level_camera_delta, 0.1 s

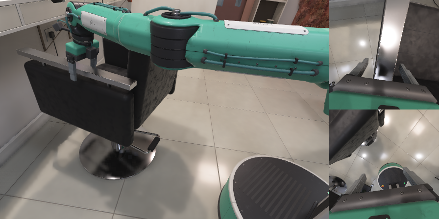R 261 56 822, 0 100 0, 78 0 62, 110. L -278 328 650, -16 99 7, 40 0 92, 91. Camera 1037, 6 59 81, 99 -10 0

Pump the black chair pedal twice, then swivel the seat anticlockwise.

R500500500500500500500 L500500501500500500471
